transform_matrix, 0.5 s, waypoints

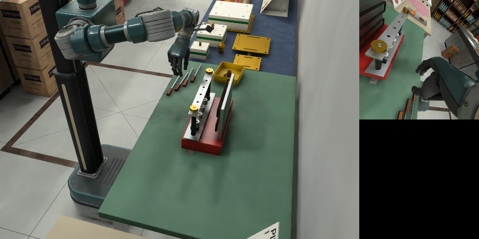R 419 59 152, 6 -2 -100, -24 -97 1, 40, tips 15 19 124, 24 74 125, 6 75 126, -10 40 66, -22 39 59. Base. Camera 733 -1131 918, -20 74 -65, 96 27 1
matrix: 0.969 -0.238 0.059 0.419 -0.237 -0.971 -0.023 0.059 0.063 0.008 -0.998 0.152; gripper: 0.040; thumb: 0.015 0.019 0.124; index: 0.024 0.074 0.125; middle: 0.006 0.075 0.126; ring: -0.010 0.040 0.066; little: -0.022 0.039 0.059
base: 0.000 0.000 0.000

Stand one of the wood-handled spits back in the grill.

matrix: 0.763 0.643 0.062 0.382 0.641 -0.766 0.055 0.069 0.083 -0.002 -0.997 0.097; index: 0.024 0.075 0.125; little: -0.021 0.039 0.059
